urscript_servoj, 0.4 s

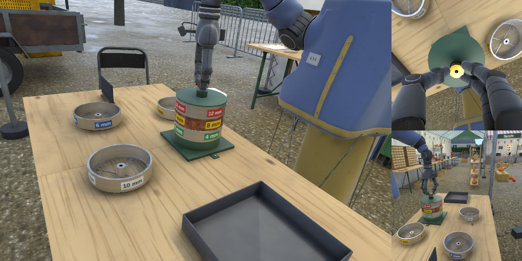R joints 136 21 -122 115 -60 34 -65, 655 -38 220, -2 0 -100, -41 -91 0, 21, tips 0 -25 175, 15 19 177, -15 18 178. Torso joints 510. Camera 1049 622 445, -45 -76 -46, -88 46 9
servoj([2.3663, 0.3646, -2.1332, 1.9997, -1.0457, 0.5871, -1.1404])
rq_move(219)
set_thumb([0.000, -0.025, 0.175])
set_index([0.015, 0.019, 0.177])
set_middle([-0.015, 0.018, 0.178])
set_torso([0.510])

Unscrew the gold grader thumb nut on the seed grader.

servoj([2.4176, 0.3356, -2.2031, 2.0037, -0.9615, 0.6087, -1.9084])
rq_move(244)
set_thumb([0.000, 0.001, 0.164])
set_index([0.015, -0.004, 0.168])
set_middle([-0.015, -0.004, 0.168])
